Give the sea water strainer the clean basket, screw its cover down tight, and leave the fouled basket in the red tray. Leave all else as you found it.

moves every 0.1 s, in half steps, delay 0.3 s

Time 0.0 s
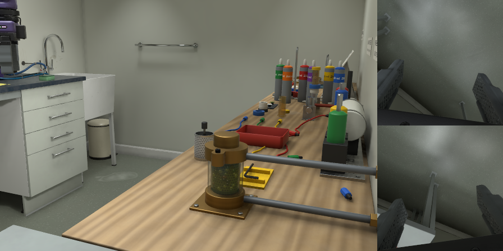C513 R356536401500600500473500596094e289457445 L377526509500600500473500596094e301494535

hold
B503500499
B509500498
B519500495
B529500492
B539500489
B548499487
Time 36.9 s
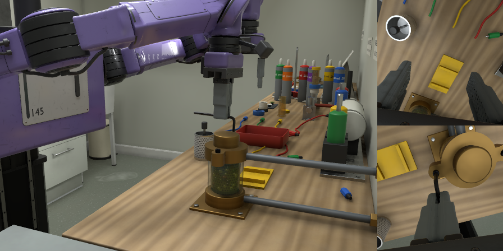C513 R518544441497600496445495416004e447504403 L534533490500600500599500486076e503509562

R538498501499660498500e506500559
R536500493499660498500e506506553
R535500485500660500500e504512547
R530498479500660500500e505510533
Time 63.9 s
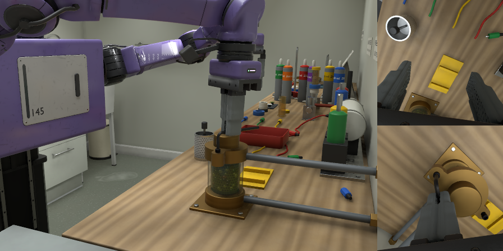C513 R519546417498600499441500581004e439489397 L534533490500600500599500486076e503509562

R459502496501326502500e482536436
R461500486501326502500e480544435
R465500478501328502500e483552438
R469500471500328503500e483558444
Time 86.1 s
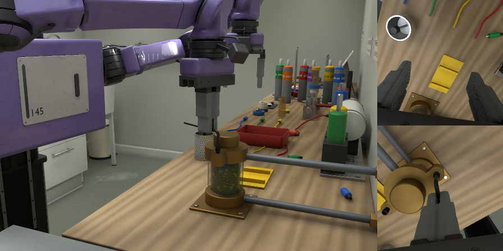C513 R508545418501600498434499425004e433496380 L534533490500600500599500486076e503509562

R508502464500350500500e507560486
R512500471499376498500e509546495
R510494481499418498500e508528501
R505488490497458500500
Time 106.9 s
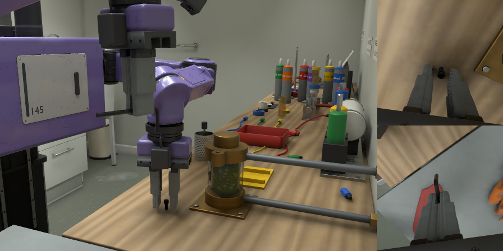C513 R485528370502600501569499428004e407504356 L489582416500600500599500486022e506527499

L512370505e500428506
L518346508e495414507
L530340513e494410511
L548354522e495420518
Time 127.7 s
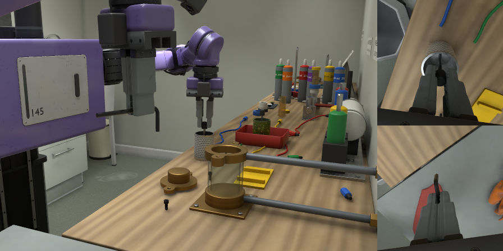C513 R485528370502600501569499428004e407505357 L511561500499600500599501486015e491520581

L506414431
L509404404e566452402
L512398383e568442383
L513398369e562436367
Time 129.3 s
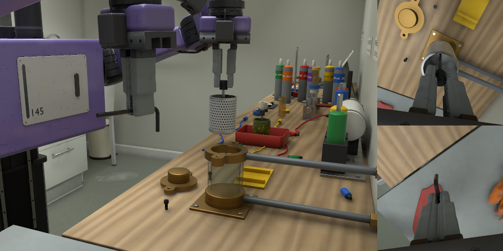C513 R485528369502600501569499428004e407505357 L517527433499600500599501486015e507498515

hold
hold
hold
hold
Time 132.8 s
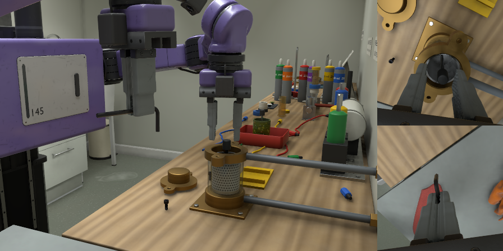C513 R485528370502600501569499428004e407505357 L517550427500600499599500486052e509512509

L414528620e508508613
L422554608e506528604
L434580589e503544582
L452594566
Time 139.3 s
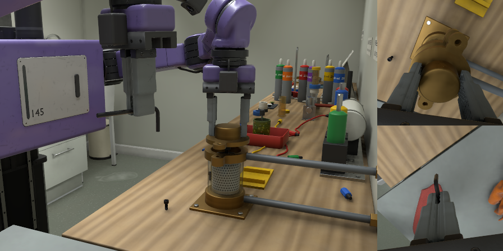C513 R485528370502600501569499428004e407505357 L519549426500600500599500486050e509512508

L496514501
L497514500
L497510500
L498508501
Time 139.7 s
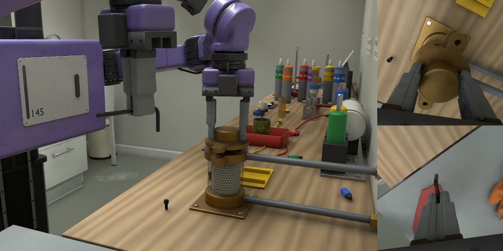C513 R485528370502600501569499428004e407505357 L519551426500600500599500486050e509512508

hold
hold
hold
L500502500500502500520
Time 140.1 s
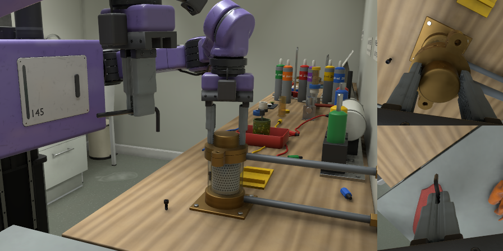C513 R485528370502600501569499428004e407505357 L518553426500600500599500486050e509513508

hold
hold
hold
L500498500
L500490500
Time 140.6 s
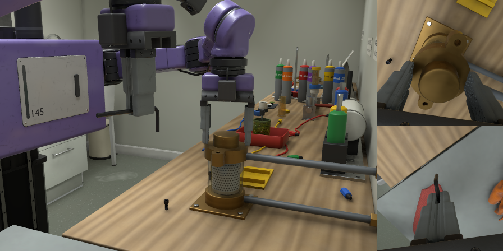C513 R485528370502600501569499428004e407505357 L518553426500600500599500486070e509514508

L498480501
L498468501
L494462500
L487458498e495480491
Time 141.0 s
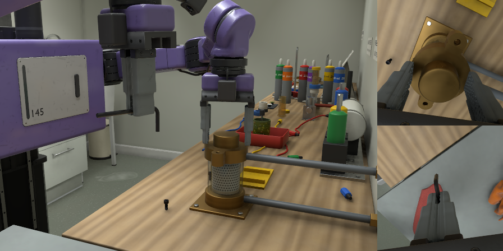C513 R485528370502600501569499428004e407505357 L519552426500600500599500486070e509514508

L469460492
L446466486
L417476477
L390488471
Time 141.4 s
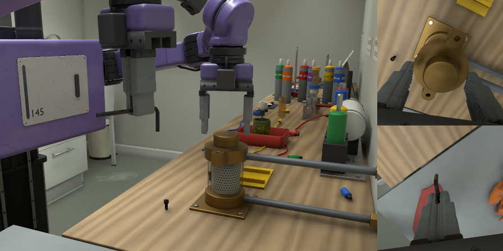C513 R485528370502600501569499428004e407505357 L517547426500600500599500486070e508510508

L380512469501500502474e487492469
L387542471
L408578477
L433608484e504558483
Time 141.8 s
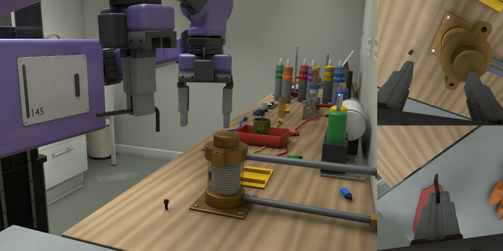C513 R485528370502600501569499428004e407505357 L505544422500600500599500486069e507507505

L457620490e508572491
L472618495e508576493
L485596498
L492570499
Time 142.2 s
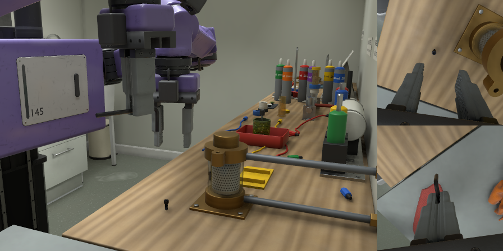C513 R485528370502600501569499428004e407505357 L492555419500600501599500486044e506510501

L494544500
hold
L500510500
hold
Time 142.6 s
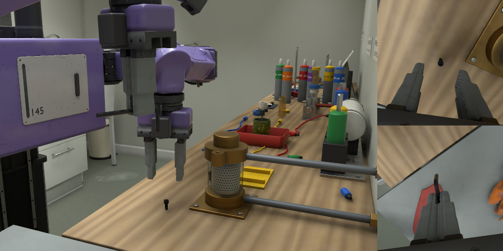C513 R485528370502600501569499428004e407504357 L489569418500600501599501486044e507519500

hold
hold
L500508497499500498478
L500520494
L501538489
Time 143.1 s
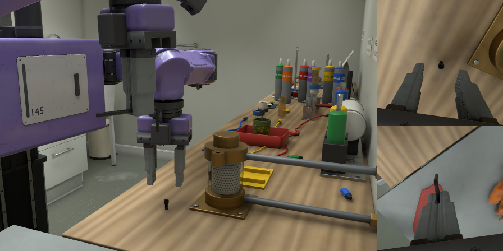C513 R485528370502600501569499428004e407505356 L489571418500600500599501486044e507521500

L502550487
L501552489e495536491
L499544493
L499530496
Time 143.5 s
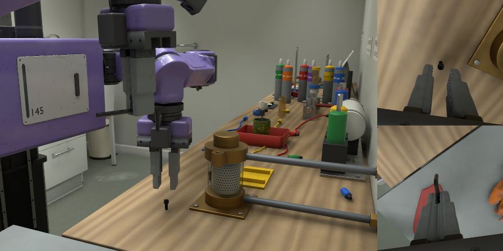C513 R485528370502600501569499428004e407504356 L489573418500600500599500486022e507522500

L500518500
L500508500
hold
hold
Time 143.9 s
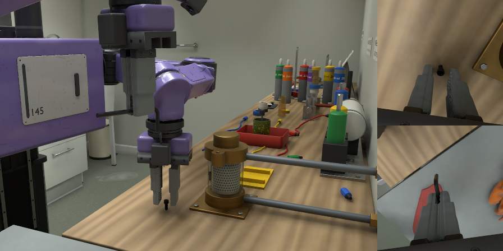C513 R485528370502600501569499428004e407505356 L489580416500600500599500486022e506527499

L500500500500498500478
hold
hold
hold
hold
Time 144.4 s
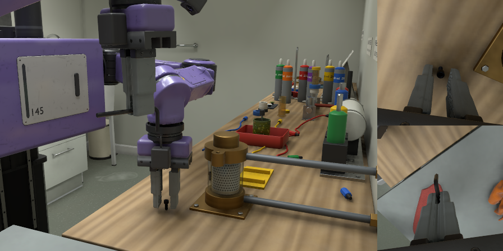C513 R485528370502600501569499428004e407505357 L489581416500600500599500486022e506527499

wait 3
L500492500
L500478500
L503450500
L503422500e500458500
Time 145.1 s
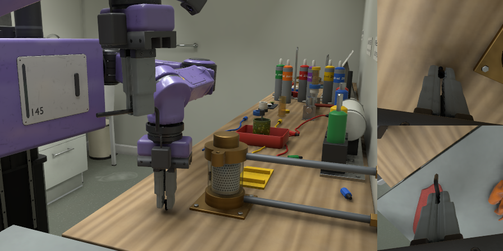C513 R485528370502600501569499428004e407505357 L489581416500600500599500486008e506527499

L507388499e497436497
L510364499e493422495
L517348496e489414496
L527350495e483414493
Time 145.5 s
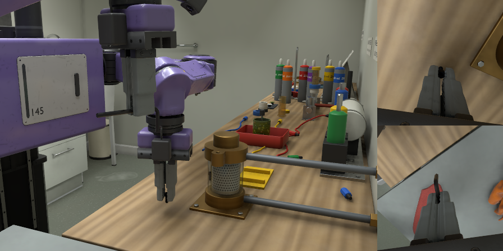C513 R485528370502600501569499428004e407505357 L490576416500600500599500486008e506524499

L552370489e481430487
L576398484e480450483
L598438478e482478476
L607474476e483500472
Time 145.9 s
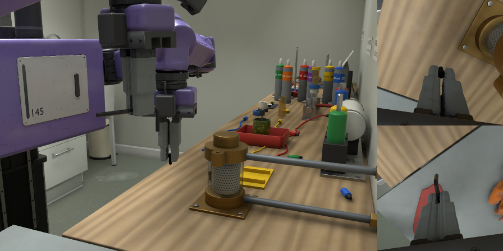C513 R485528370502600501569499428004e407505357 L492555416500600500599500487008e505512498

L592506481e489514475
L569528488e496524483
L542534493e501526492
L521532497
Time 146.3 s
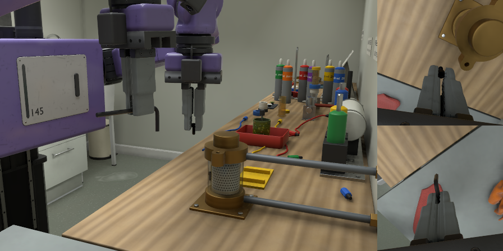C513 R485528370502600501569499428004e407505357 L504543413499600500599501486008e502506495

hold
hold
hold
L500502500
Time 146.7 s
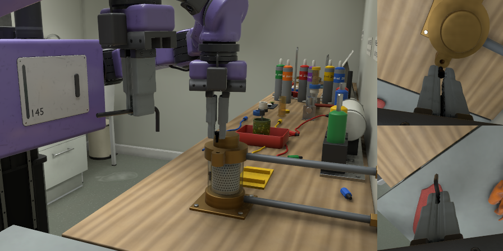C513 R485528370502600501569499428004e407505357 L513547411500600500599500486008e501510492

hold
hold
L498502501
L498504501
L500508503500502500500
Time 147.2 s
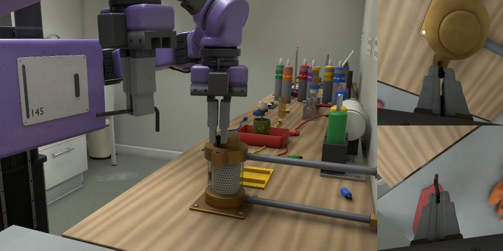C513 R485528370502600501569499428004e407505357 L513548411500600500599500486008e502510492

L500510503
L500512503
L498512501
L498512501
L500514500
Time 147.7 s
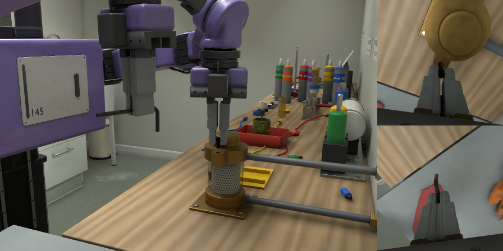C513 R485528370502600501569499428004e407505357 L513549411500600500599500486008e502511493

L500512500
L500510500
hold
L498504501
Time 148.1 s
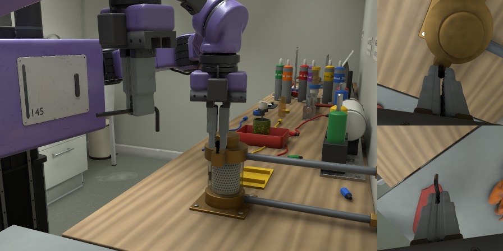C513 R485528370502600501569499428004e407505357 L513551411500600500599500486008e502512493

hold
hold
hold
L500500500500500500514
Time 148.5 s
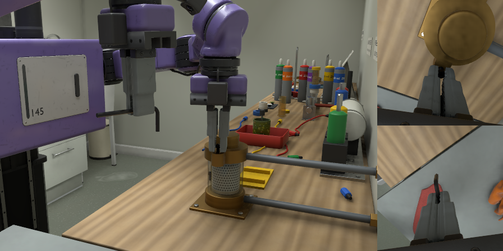C513 R485528370502600501569499428004e407505357 L513552411500600500599500486008e503512493

hold
hold
hold
L500498500
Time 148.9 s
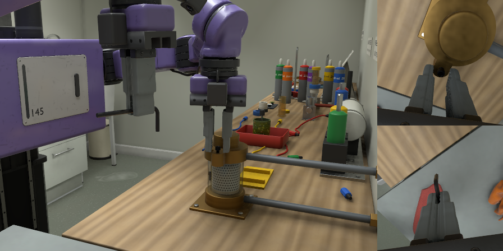C513 R485528370502600501569499428004e407505357 L513552411500600500599500486022e503513493

L500492500
L500484500
L500474503
L500466506
L501462513
L500462524e507484520
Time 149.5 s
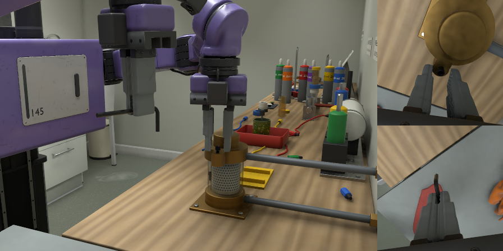C513 R485528370502600501569499428004e407505357 L513551411500600500599500486022e503512493

L500470548e521488545
L499476578e533490577
L499482612e542490612
L497488640e543494640
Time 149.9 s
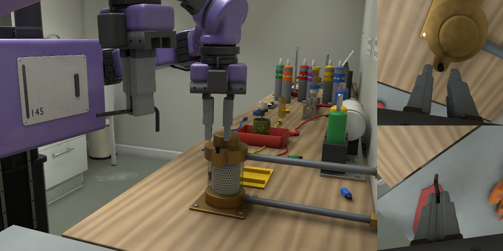C513 R485528370502600501569499428004e407505357 L513546413500600500599500486022e502509494

L496496657e538502656
L496508660501500502522e527514659
L497534646
L497562625
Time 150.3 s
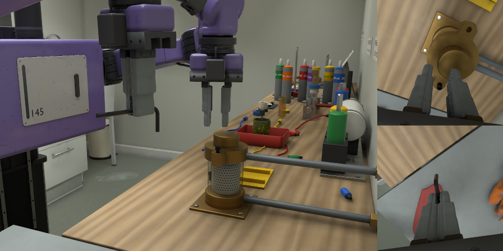C513 R485528369502600501569500428004e407505357 L513543426501600499599499486022e508508508

L496596596
L497620569e500570577
L498624547e499574551
Re503502500 L499614530e499570535
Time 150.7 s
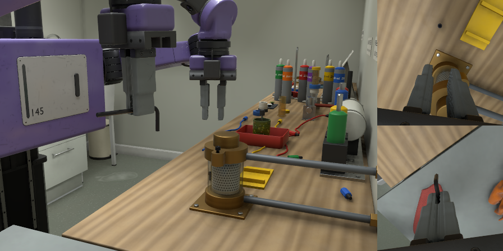C513 R485528370502600501569499428004e407505357 L513546448501600499599499486022e512511531

L499584517
L498558510
L498532504
hold
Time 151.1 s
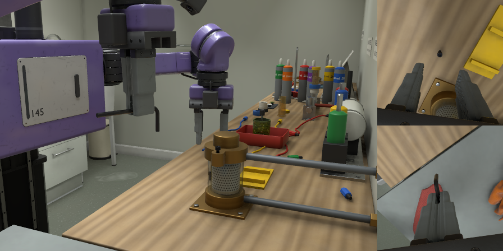C513 R485528370502600501569499428004e407505357 L513564457500600500599500486044e512521541

hold
hold
hold
hold
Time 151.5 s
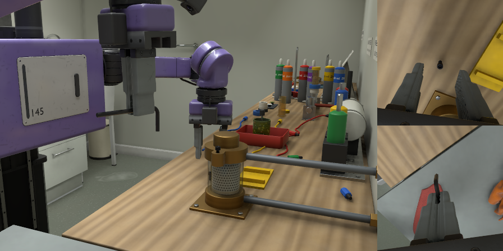C513 R485528370502600501569499428004e407505357 L513571458500600500599500485044e511525542

L499510496500500500478
L499520493
L498538489
L499550487
L498550489e499530490
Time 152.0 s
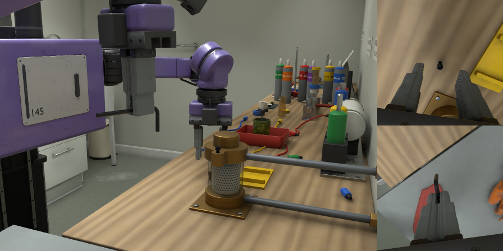C513 R485528370502600501569499428004e407505357 L513571458500600500599500486042e511525542

L499544493e499526496
L500528497e499520498
L500518500e499514498
L500508500
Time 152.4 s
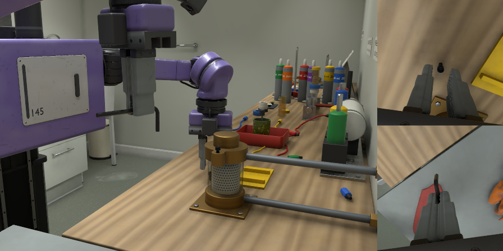C513 R485528370502600501569499428004e407505357 L512578457500600500599500485022e512528540

hold
hold
L500500500500500500478
hold
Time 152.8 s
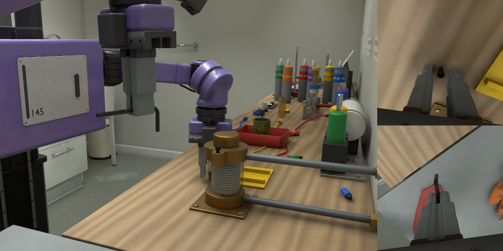C513 R485528370502600501569499428004e407505357 L512581456500600500599500485022e511531540

hold
hold
hold
hold
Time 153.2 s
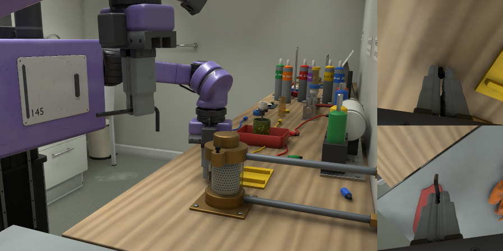C513 R485528370502600501569499428004e407505357 L512582456500600500599500485009e511531540

L500492500
L500480500
L502452499
L502424496
L503390492e507444486
L505368488e503428479
L510358478e502426469
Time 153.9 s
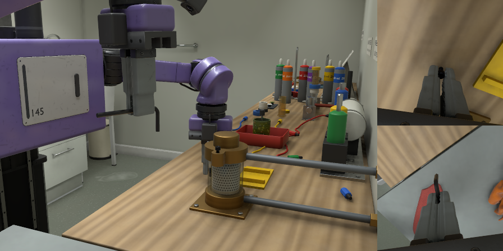C513 R485528370502600501569499428004e407505357 L513578456500600500599500486009e512530540

L517364464
L530390440
L540422415
L545458405e494478396
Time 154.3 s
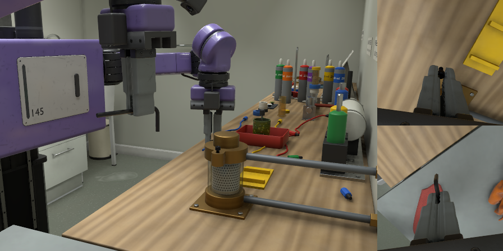C513 R485528370502600501569499428004e407505357 L514559454500600500599500486009e512520538

L545484408
L533502431
L523510456
L510510478
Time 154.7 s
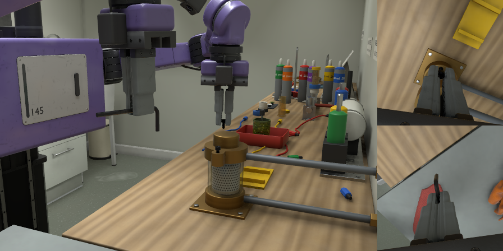C513 R485528370502600501569499428004e407505356 L519547442499600501599501485009e512511526

L505508490
hold
hold
hold
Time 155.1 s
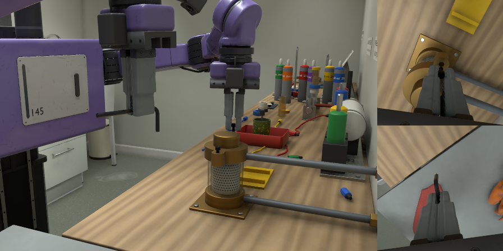C513 R485528370502600501569499428004e407505357 L523548435500600500599500485009e511512516

hold
L501502502
L500504503
L500506503500498500500
L501508504
L500510503
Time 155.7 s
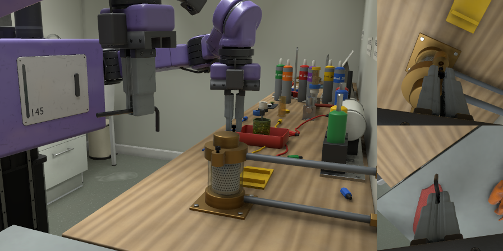C513 R485528370502600501569499428004e407505357 L523549435500600500599500485009e511512516

L500512503
L498512501
L498512501
L500512500
